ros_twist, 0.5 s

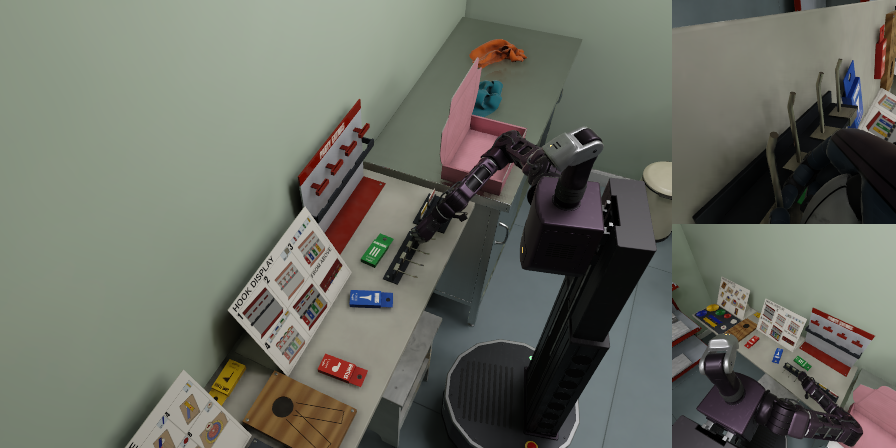R 432 -201 41, 59 -35 -73, 24 94 -25, 0, tips 15 31 90, 16 45 92, 5 37 58, -8 35 51, -18 34 46. Base. Camera 328 1053 1527, 20 -63 -75, -97 -22 -6

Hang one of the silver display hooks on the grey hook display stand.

twist: {linear: {x: 0.077, y: -0.035, z: 0.126}, angular: {x: 0.00, y: -0.02, z: 0.00}}
gripper: {position: 0.000}
thumb: {thumb_x: 0.000, thumb_y: 0.000, thumb_z: 0.000}
index: {index_x: 0.000, index_y: 0.000, index_z: 0.000}
middle: {middle_x: 0.000, middle_y: 0.000, middle_z: 0.000}
ring: {ring_x: 0.000, ring_y: 0.000, ring_z: 0.000}
little: {little_x: 0.000, little_y: 0.000, little_z: 0.000}
cmd_vel: {linear: {x: 0.000, y: 0.000}, angular: {z: 0.000}}
